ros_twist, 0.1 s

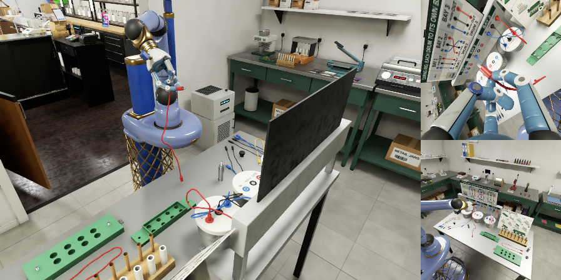R 434 -252 483, 75 5 -66, -65 -4 -76, 17, tips 0 28 102, 10 5 144, -8 5 144. Base. Camera 1103 -832 794, -56 65 -51, 75 66 2

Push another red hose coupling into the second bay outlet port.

twist: {linear: {x: 0.000, y: 0.000, z: 0.000}, angular: {x: 0.00, y: 0.00, z: 0.00}}
gripper: {position: 0.001}
thumb: {thumb_x: 0.000, thumb_y: 0.000, thumb_z: 0.000}
index: {index_x: 0.000, index_y: 0.000, index_z: 0.000}
middle: {middle_x: 0.000, middle_y: 0.000, middle_z: 0.000}
cmd_vel: {linear: {x: 0.000, y: 0.000}, angular: {z: 0.00}}
